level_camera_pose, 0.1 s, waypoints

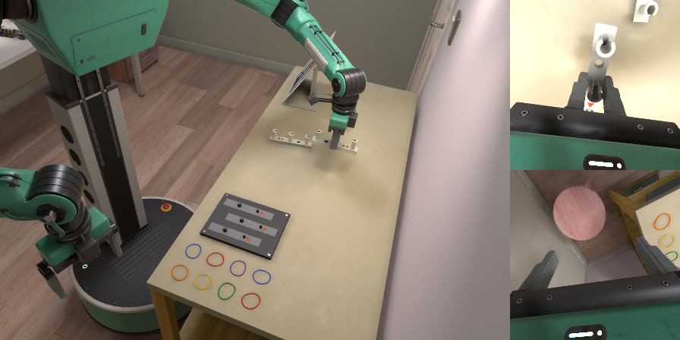R -284 656 414, 0 100 0, 64 0 77, 110. L 280 745 938, 0 100 0, 35 0 94, 22. Base. Camera 1632, 3 68 73, 100 -5 0
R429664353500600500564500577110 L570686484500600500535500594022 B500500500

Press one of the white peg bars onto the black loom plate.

L564686480500600500535500594012
